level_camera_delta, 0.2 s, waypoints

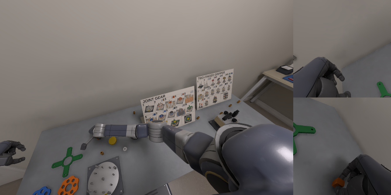R -346 702 284, 0 100 0, -84 0 54, 5, tips 15 33 125, 15 62 125, 7 43 74, -10 40 66, -21 40 59. L -539 475 118, -9 99 15, 50 17 -85, 14, tips 15 -26 124, 15 -68 125, 7 -43 74, -10 -40 66, -22 -39 59. Base. Head -20 46. Camera 726, 0 72 70, 100 0 0

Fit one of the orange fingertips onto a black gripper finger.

R500500500500500500495t500502500i500497500m500500500r500500500l500500500 L500500500500500500501t500500500i500500500m500500500r500500500l500500500 B500500500
